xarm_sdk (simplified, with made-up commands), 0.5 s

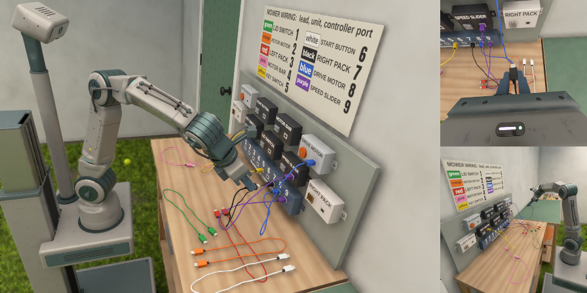R 493 -330 1099, 62 4 -79, 7 -100 0, 17. Base. Camera 197 -908 1562, 29 83 -48, 95 -29 7
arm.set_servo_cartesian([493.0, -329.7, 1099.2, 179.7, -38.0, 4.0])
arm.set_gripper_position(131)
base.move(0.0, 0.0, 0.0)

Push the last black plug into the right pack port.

arm.set_servo_cartesian([616.6, -377.8, 1035.8, 179.8, -41.9, 0.6])
arm.set_gripper_position(0)
